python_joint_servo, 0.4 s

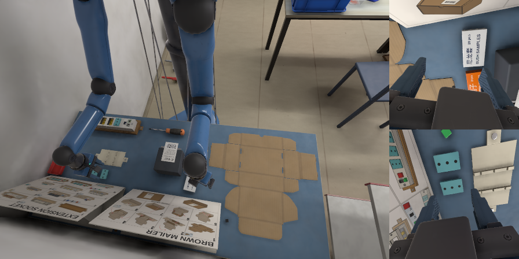R joints -14 27 68 0 -95 83, 581 -94 68, 0 0 -100, -93 -36 1, 57. L joints 25 -1 113 0 -112 -25, 388 360 107, 0 0 -100, 0 -100 0, 94. Torso joints 744. Base. Camera 504 496 921, -34 -30 -89, -50 86 -10
right.servo_j([-0.239, 0.468, 1.191, -0.002, -1.663, 1.443])
right.gripper.move(0.057)
left.servo_j([0.438, -0.016, 1.973, 0.000, -1.957, -0.438])
left.gripper.move(0.094)
torso.move(0.744)
base.move(0.000, 0.000, 0.000)

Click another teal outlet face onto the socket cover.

right.servo_j([-0.239, 0.476, 1.140, -0.002, -1.614, 1.444])
left.servo_j([0.438, -0.015, 1.972, 0.000, -1.957, -0.438])
